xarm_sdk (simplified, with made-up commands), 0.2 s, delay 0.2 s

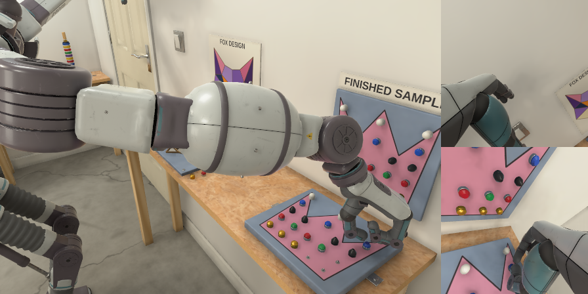R 716 -855 880, -5 3 -100, 72 -69 -6, 0, tips 24 45 133, 27 70 136, 9 54 93. L 561 94 1345, 36 3 -93, -93 1 -36, 119, tips 22 14 152, 30 -130 154, 6 -130 154. Base. Camera 249 -1147 1346, 39 80 -46, 89 -45 -3
right.set_servo_cartesian([715.8, -854.8, 880.0, -176.8, 0.5, 46.1])
right.set_gripper_position(0)
right.move_thumb(24.2, 44.6, 133.2)
right.move_index(27.4, 70.3, 135.7)
right.move_middle(8.7, 54.2, 93.1)
left.set_servo_cartesian([561.1, 93.7, 1345.0, -159.1, 1.9, -89.6])
left.set_gripper_position(850)
left.move_thumb(21.5, 13.5, 151.9)
left.move_index(29.9, -129.7, 153.6)
left.move_middle(5.8, -130.2, 154.5)
base.move(0.0, 0.0, 0.0)

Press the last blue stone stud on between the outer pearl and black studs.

right.set_servo_cartesian([716.3, -855.3, 875.3, -179.8, 0.7, 46.1])
right.move_thumb(24.3, 50.3, 133.3)
right.move_index(27.8, 65.4, 135.7)
right.move_middle(8.7, 54.3, 93.3)
left.set_servo_cartesian([561.0, 93.7, 1345.1, -159.0, 1.9, -89.6])
